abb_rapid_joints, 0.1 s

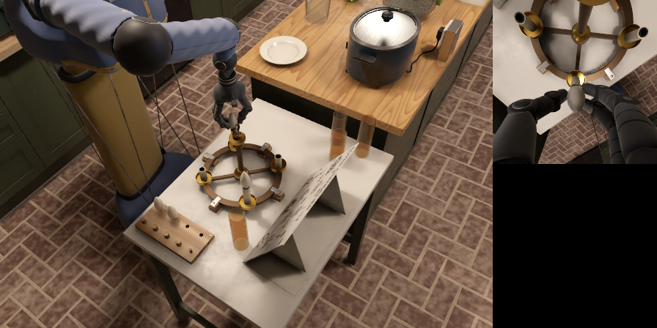R joints 101 24 -122 126 -61 -8 -32, 553 -63 165, 1 0 -100, -77 -64 -1, 21, tips 0 -23 177, 15 22 178, -15 20 178. Torso joints 842. Base. Camera 1180 -1000 1255, -34 54 -77, 88 46 -7
MoveAbsJ [101.5,23.5,-122.4,125.7,-61.5,-7.7,-32.1], vmax, fine, tool0;
g_MoveTo 21.5;
Set_thumb [0.0,-23.0,176.7];
Set_index [15.2,21.7,177.9];
Set_middle [-15.2,20.3,177.6];
Set_torso [842.3];
Set_base [0.0,0.0,0.0];

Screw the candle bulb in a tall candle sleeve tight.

MoveAbsJ [100.0,24.3,-120.7,125.3,-63.4,-7.8,-8.2], vmax, fine, tool0;
g_MoveTo 6.6;
Set_thumb [0.0,-14.3,173.8];
Set_index [15.2,14.8,175.9];
Set_middle [-15.2,15.3,176.5];
Set_torso [843.2];
